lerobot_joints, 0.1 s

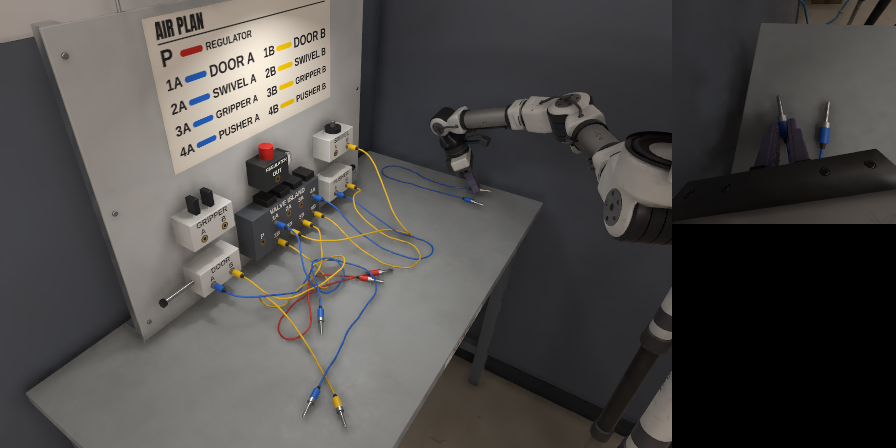R joints 64 94 -118 59 -86 97 152, 644 -439 857, -49 -17 -85, -34 94 1, 12. Torso joints 682. Base. Camera 288 804 1576, 47 -67 -57, -82 -57 0
{"j1.pos": 64.0, "j2.pos": 93.7, "j3.pos": -118.0, "j4.pos": 58.5, "j5.pos": -85.9, "j6.pos": 96.6, "j7.pos": 152.2, "grip.pos": 11, "t1.pos": 681.7, "forward.pos": 0.0, "left.pos": 0.0, "turn_left.pos": 0.0}

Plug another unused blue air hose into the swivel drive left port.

{"j1.pos": 65.6, "j2.pos": 97.9, "j3.pos": -117.2, "j4.pos": 66.5, "j5.pos": -87.2, "j6.pos": 96.0, "j7.pos": 148.7, "grip.pos": 0, "t1.pos": 681.8, "forward.pos": 0.1, "left.pos": 0.0, "turn_left.pos": 0.0}
